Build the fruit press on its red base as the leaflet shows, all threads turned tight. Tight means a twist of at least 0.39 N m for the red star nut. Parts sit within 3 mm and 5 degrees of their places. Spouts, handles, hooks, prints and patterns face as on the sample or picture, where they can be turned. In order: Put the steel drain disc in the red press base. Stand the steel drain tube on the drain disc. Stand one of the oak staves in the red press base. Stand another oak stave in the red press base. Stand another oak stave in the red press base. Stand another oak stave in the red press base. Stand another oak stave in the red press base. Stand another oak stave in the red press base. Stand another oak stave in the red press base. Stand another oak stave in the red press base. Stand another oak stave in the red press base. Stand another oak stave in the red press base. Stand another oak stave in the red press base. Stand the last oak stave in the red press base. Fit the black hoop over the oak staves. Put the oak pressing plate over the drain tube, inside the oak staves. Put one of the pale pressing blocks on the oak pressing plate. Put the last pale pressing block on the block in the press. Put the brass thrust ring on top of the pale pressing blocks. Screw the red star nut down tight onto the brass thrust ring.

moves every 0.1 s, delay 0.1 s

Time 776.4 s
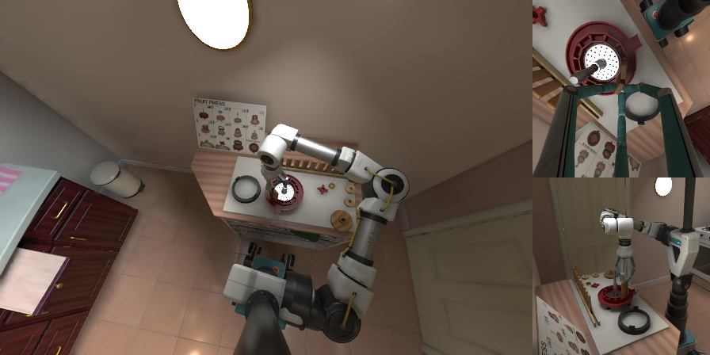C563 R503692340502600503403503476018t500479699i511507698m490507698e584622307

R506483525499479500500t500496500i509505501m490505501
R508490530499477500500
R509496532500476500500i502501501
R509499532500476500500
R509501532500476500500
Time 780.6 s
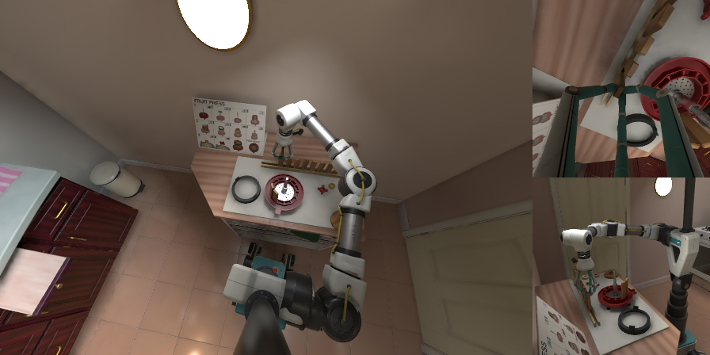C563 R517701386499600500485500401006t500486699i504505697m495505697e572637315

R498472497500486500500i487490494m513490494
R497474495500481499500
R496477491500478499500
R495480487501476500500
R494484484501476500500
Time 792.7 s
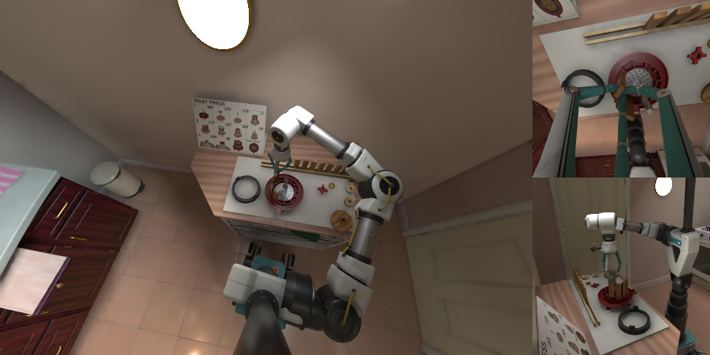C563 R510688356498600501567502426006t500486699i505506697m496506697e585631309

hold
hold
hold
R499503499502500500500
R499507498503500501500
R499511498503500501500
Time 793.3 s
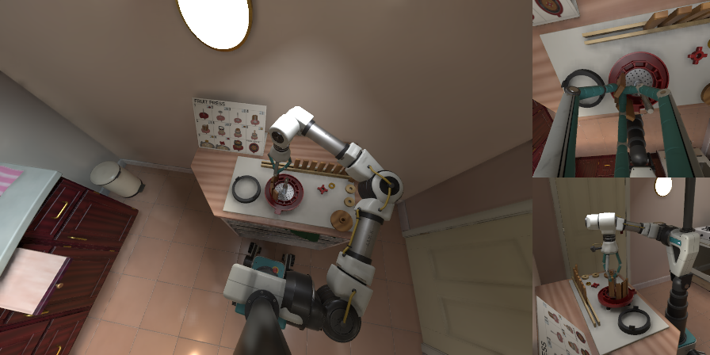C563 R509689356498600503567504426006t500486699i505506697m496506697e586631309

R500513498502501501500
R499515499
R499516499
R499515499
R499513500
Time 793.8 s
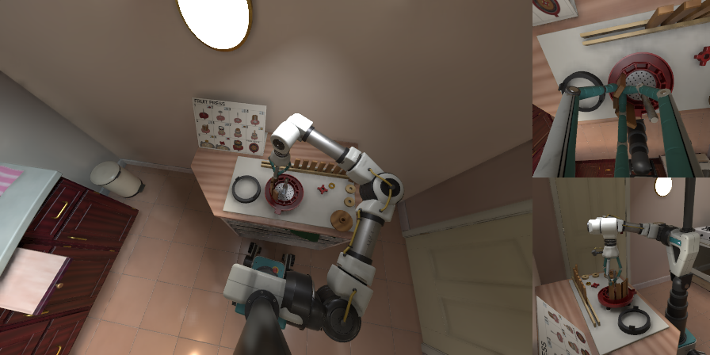C563 R510695356497600505566506425006t500486699i505506697m496506697e588634308

R498508499
R498504499
hold
R499499499
hold
Rt500512496i491493496m509492496
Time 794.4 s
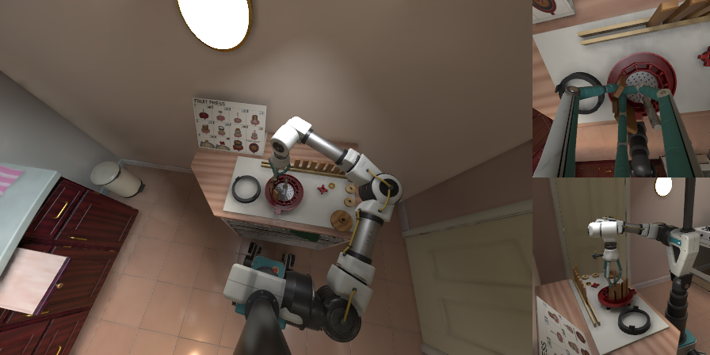C563 R510698356497600505566506425006t500486699i505506697m496506697e589636309

Rt500504499i497497499m503497499
R499500499t500499500i501500500m499500500
Rt500499500i501500500m499501500
R498499499t500499500i502501500m498501500
R498491500t500498500i502501500m498501500
R499481500
R501472502500505500500t500492500i509504501m490504501
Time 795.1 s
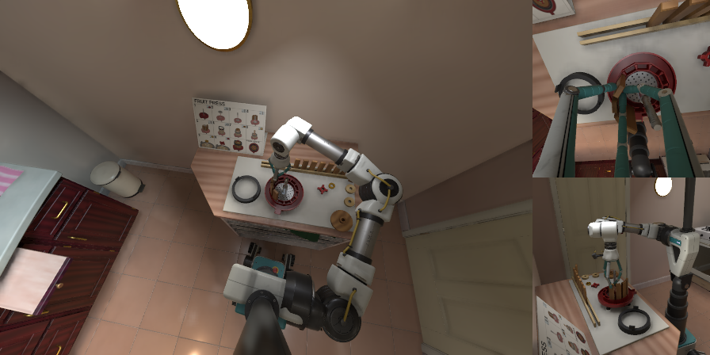C563 R509697356497600505566506425012t500483699i507507697m493508697e588635308

R505469505500511500500t500491500i513506502m486506502
R513474512499517499500i513505502m487505502
R519482519499520499500i508503501m492503501
R524492524499522499500
R526498526499522499500i502500500
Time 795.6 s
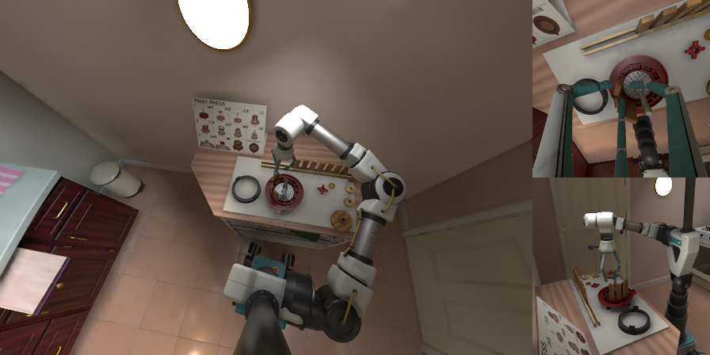C563 R515687361498600504550505414039t500473699i522513699m478513699e588630308

R527501526499522499500
R527503525499522500500
R526505525499523500500
R526506525499523500500
R526508525499522499500
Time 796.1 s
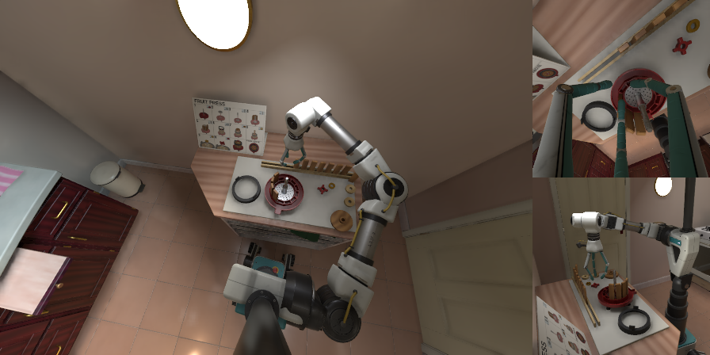C563 R527688372499600502519502402040t500473699i523513699m477514699e588631307

R525510524499522500500
R523515522499521500500
R520519519499519500500
R514519514500513499500
R507516508
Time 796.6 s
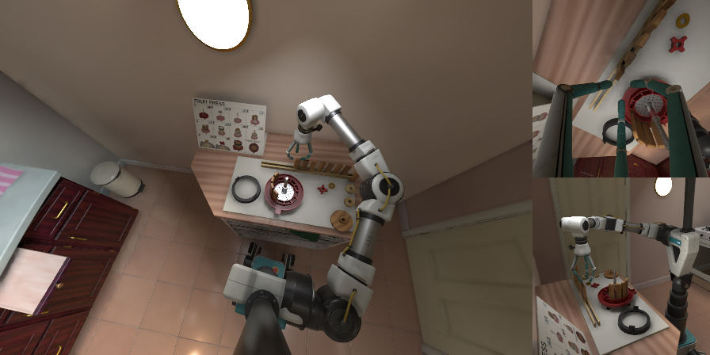C563 R537694382500600500488500401040t500473699i523513699m477514699e587635309

R502510502
R500504499500500500500
R499500499
hold
hold
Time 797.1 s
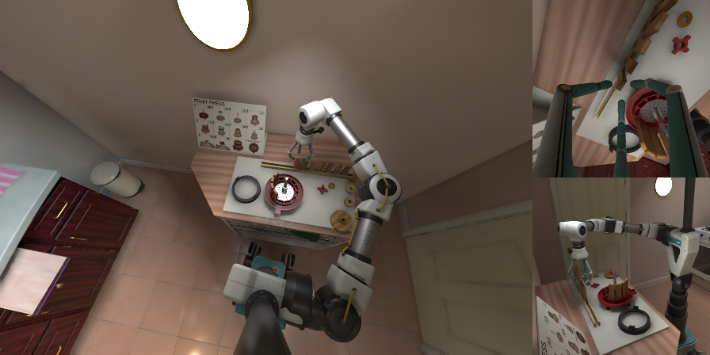C563 R538698383500600500485500401040t500473699i523513699m477514699e588636309

hold
hold
R499507498
R499515497
R499522497
R499521498t500502500i498499500m502498500
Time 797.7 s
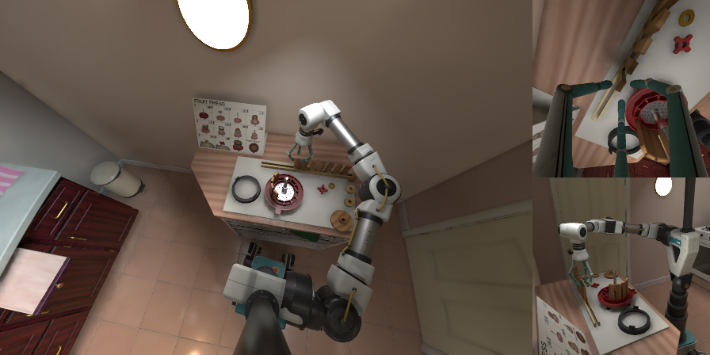C563 R538702383500600500485500401040t500473699i523513699m477514699e589638309

R499515498t500508500i493496500m506496500
R499508499t500511500i490495500m510494500
Rt500511500i490495500m510494500
Rt500506500i495497500m505497500
Rt500504499i495497498m505497498
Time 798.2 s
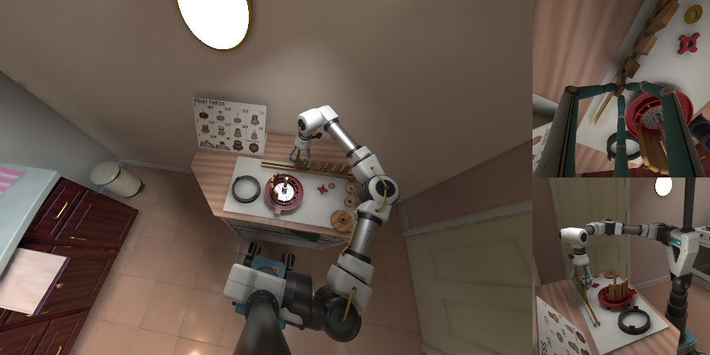C563 R539706382500600500485500401017t500485700i512508699m488508699e589640309

Rt500510496i489492495m511493495
Rt500516494i482488492m518488492
R499499499i486489494m514489494
Rt500517494i488489494m511489494
R499498499i489489495m510489495
R499490499t500516494i490489495
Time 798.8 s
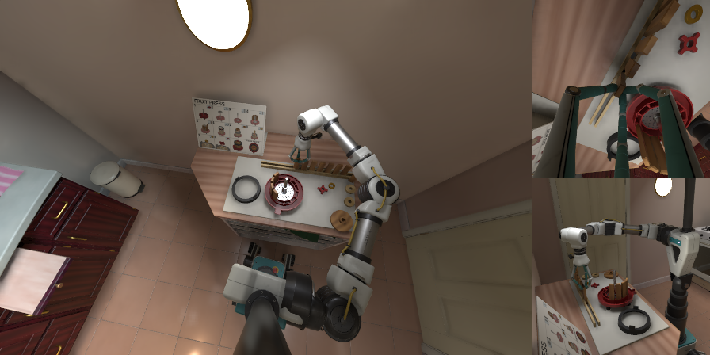C563 R539706382500600500485500401006t500487699i505506697m495506697e589640309

R498480499
R497467498500498500500
R495460496500494500500i490488495m509488495
R486457486501488499500e497477496
R475459475501483499500i491487495e499476494
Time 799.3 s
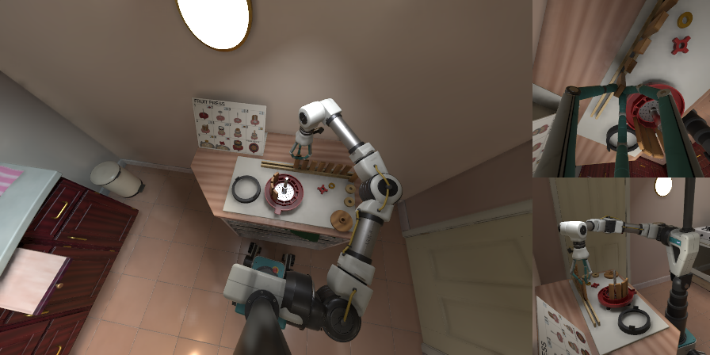C563 R537694381500600501490501400006t500486699i504506697m495506697e588634308

R463471462502480500500
R457486456501479500500
R457498457501482500500
R462502462500486500500i492487494m508487495
R471502471
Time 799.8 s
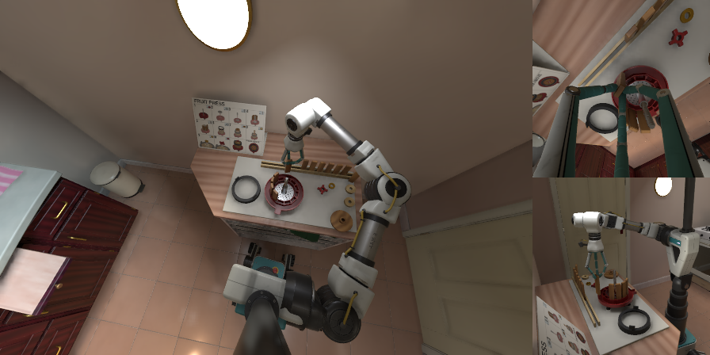C563 R521687365500600503518503402006t500486699i505505697m495505697e589629306

R480501479
R489500489i493487495
R494500495
hold
Ri493487495m507487495
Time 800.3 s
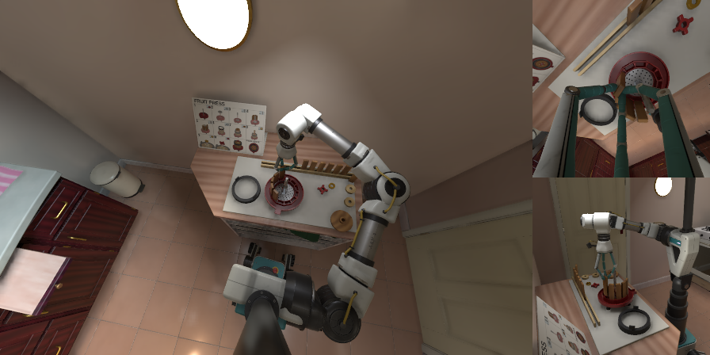C563 R516688359500600503521503402006t500486699i505505697m495505697e588629307

R499499499
hold
Ri494486496m506487496
hold
hold
R499502498501499501500
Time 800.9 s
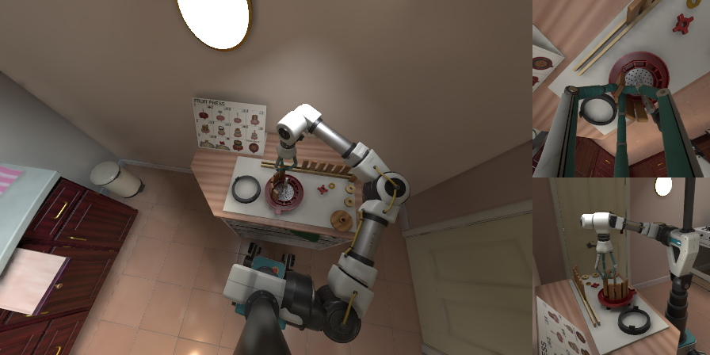C563 R516688359499600502521503402006t500485699i505504697m495504697e588629307

R500506497
R500510497501498501500
R500512498501499501500t500518494i495486496m505487496
R499514499
R499515499
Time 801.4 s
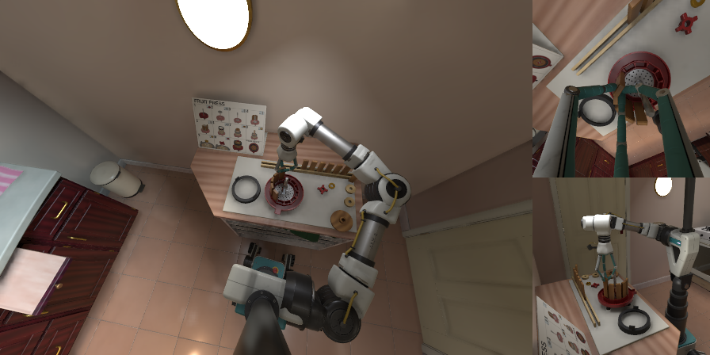C563 R517691359498600504522504403006t500485699i505504697m495504697e591631306

R499515499
R498513499
R498508499t500519493i496486495m504488496
hold
hold
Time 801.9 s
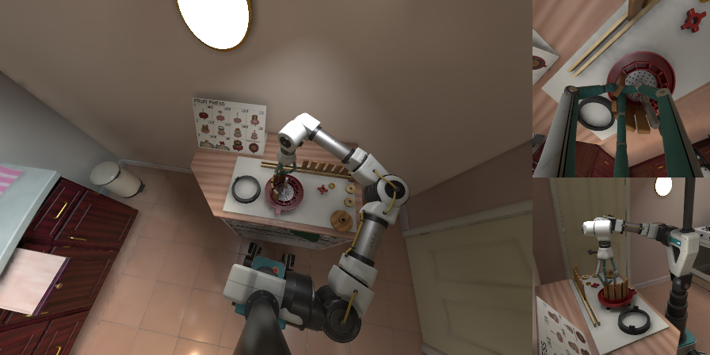C563 R517697359498600504522504403006t500485699i505504697m495504697e591634306

hold
R499500499t500514495i496492497m504492497
Rt500505498i499497499m501497499
Rt500499500i501500500m499500500
R499498500t500499500i501500500m499500500
R499491500t500499500i502501500m498501500
R499483500i501500500m499500500
R502472502500503499500t500497500i503501500m497501500
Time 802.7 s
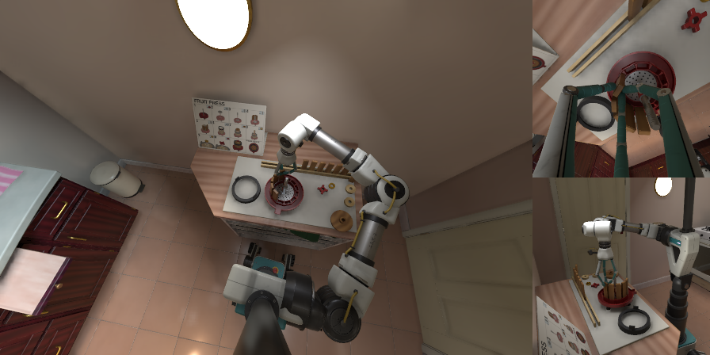C563 R517696359498600504522504403011t500482699i507505697m493505697e591633306

R509467506500506499500t500490500i512506501m488506501
R523473516499510499500t500490500i514507502m486507502
R537484525499513499500t500495500i512506502m488506502
R547496531498515499500m494503501
R550504533498516499500i503502501
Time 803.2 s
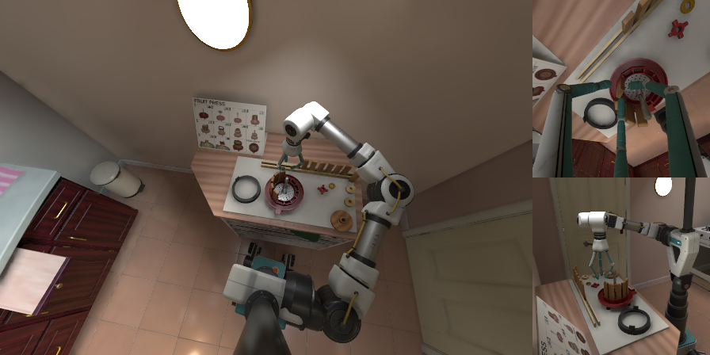C563 R526686365499600503510503401038t500472699i521512699m479512699e592629305

R549510533499516499500
R547514531499515499500
R540518526499513499500
R531520520499510500500
R518520512500506500500
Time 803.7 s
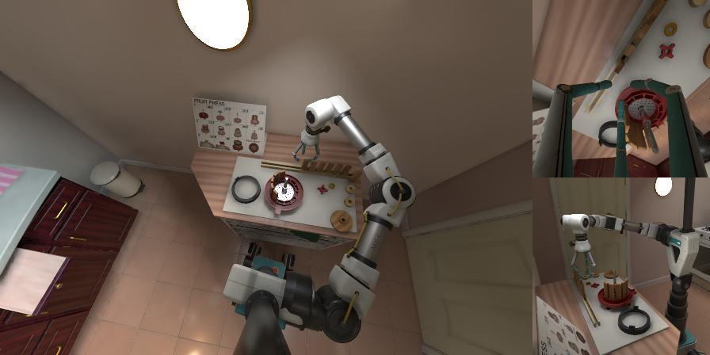C563 R546692378500600500488500401040t500473699i523514700m477513699e594633304

R509517506
R502510502501501499500
hold
hold
hold
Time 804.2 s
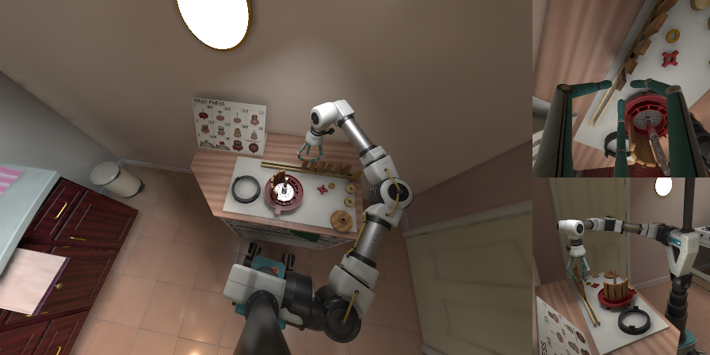C563 R549697381500600500484500401040t500473699i523514700m477513699e595636305

hold
hold
hold
hold
hold
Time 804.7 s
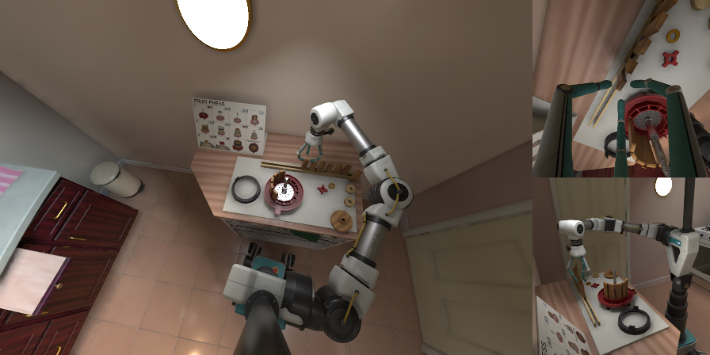C563 R549697381500600500484500401040t500473699i523514700m477513699e595636305

R499506498
R499514497
R500521497
R499521498t500502501i498498500m502499501
R499515499t500508501i493495500m506496501
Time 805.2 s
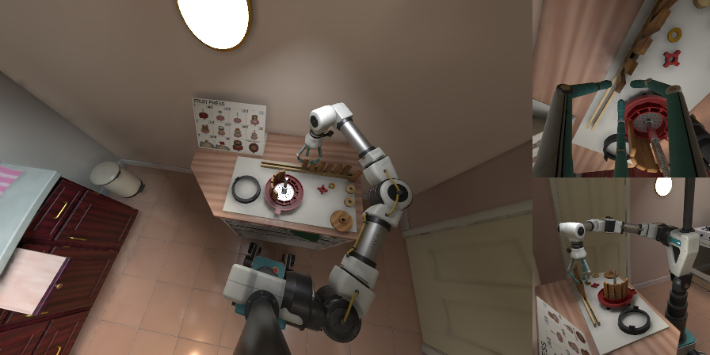C563 R550702380500600500484500401040t500473699i523514700m477513699e596639304

R498508499t500512500i489494500m510494500
Rt500513500i489494500m511494500
Rt500504499i496498499m504498499
R499499499t500508497i491494496m510494496
Rt500514494i485490492m516490492
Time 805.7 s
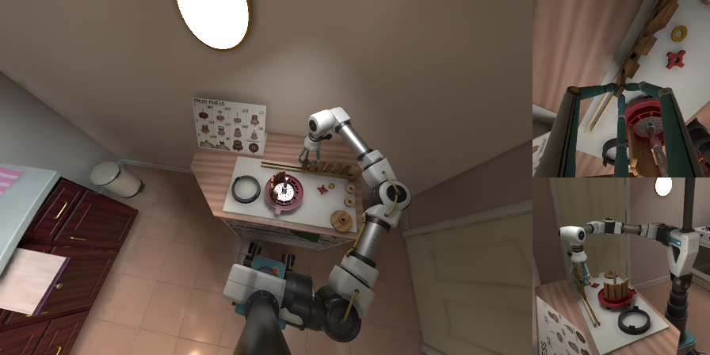C563 R550706380500600500484500401016t500485700i512508699m488508699e596640304

Rt500517494i483489492m518488492
Rt500517494i489489495m510489495
Rt500518494i491488496m508488496
R498497499t500517494i492488496m507488496
R498490499t500516495i487490494m513489494
R498480499
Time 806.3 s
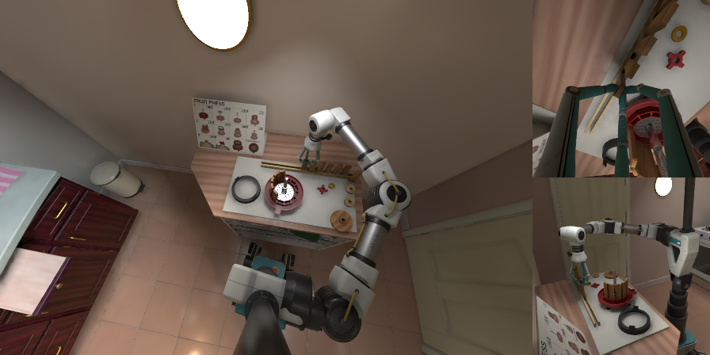C563 R550706380500600500484500401006t500486699i505506697m495506697e596640304

R497469498500501500500
R494463495500503500500
R482463484500505500500
R468468473501507500500e500481496
R456477463501508500500
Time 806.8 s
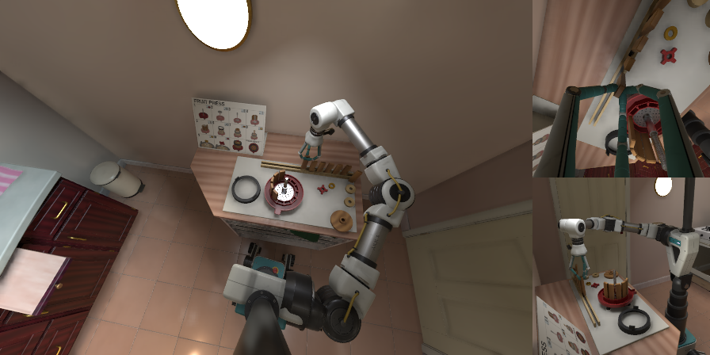C563 R546693378500600500481500402006t500487699i504506697m496506697e595633303

R452485459502509499500
R454492461501508499500
R460494467
R470496475500503500500
R480497482
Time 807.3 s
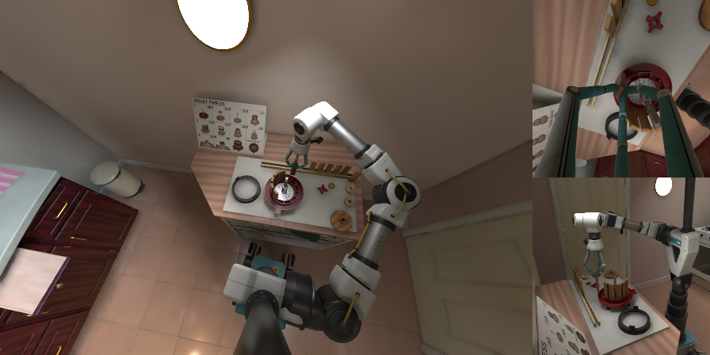C563 R529688363501600503470503405006t500487699i504506697m496506697e594628303

R489498490
R495498495499500501500
hold
hold
hold
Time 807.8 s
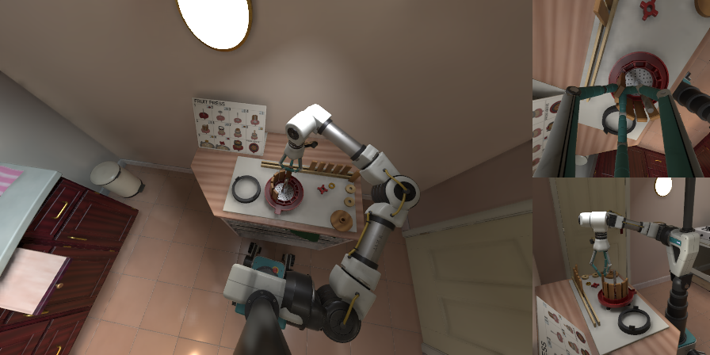C563 R525688359501600502470502405006t500487699i504506697m496506697e594628303

hold
hold
R498503499501500499500
R498507499
R498511498502500499500
R498513498
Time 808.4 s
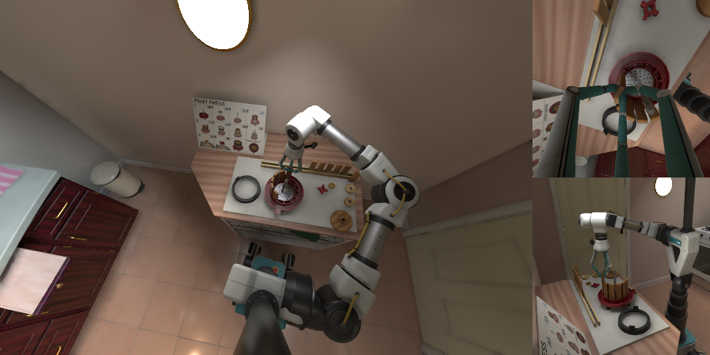C563 R525690359501600503470504405006t500487699i504506697m496506697e594629303

R499515498
R499516499
R499515499
R498513499
R498508499
